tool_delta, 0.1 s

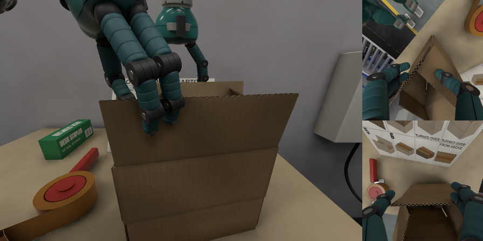R -12 33 361, -2 98 18, 97 -2 22, 115, tips 0 -66 145, 12 65 147, -12 66 146. L -45 49 162, 24 97 4, -64 13 76, 52, tips 0 35 145, 12 -33 146, -12 -36 146. Base. Head 0 20. Camera 302, 0 34 94, 100 0 0

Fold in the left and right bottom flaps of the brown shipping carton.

R492504499499500506499t500500500i500500500m500500500 L497509500501501514499t500500500i500499500m500503500 B500500500
